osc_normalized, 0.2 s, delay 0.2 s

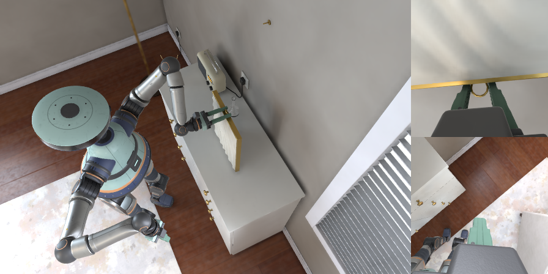R 446 -289 307, 25 1 -97, 0 -100 -1, 0. L 504 329 394, 74 68 -1, -68 74 1, 31. Camera 785 -462 1710, -22 42 -88, 94 35 -7

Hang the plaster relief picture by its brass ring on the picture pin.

[0.000, 0.000, 0.000, 0.000, 0.000, 0.000, 0.98, 0.015, 0.022, 0.224, 0.000, 0.000, 0.000, 1.00]
